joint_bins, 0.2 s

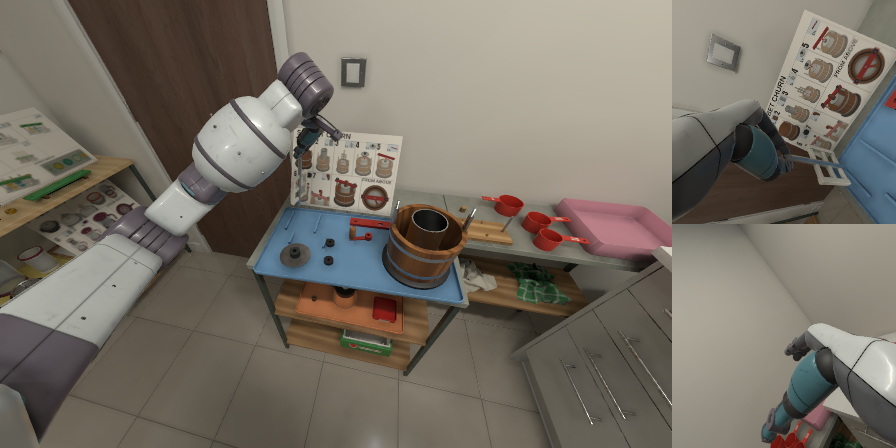R joints 15 36 70 137 56 -62 73, 458 -625 472, 94 29 -19, 34 -89 30, 119, tips 21 -14 152, 30 130 154, 6 130 155. L joints 89 32 -43 104 21 -104 11, 832 228 293, 12 52 -84, -98 21 -1, 0, tips 21 -46 153, 25 -71 155, 9 -56 79. Torso joints 430. Base. Head 10 43. Camera 220 14 589, 72 12 -68, 17 -99 0

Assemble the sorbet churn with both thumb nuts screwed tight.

128 128 128 128 128 128 128 255 128 128 128 128 128 128 128 128 128 134 120 126 128 139 136 118 0 128 128 128 128 128 128 128 128 128 128 128 128 128 128 128
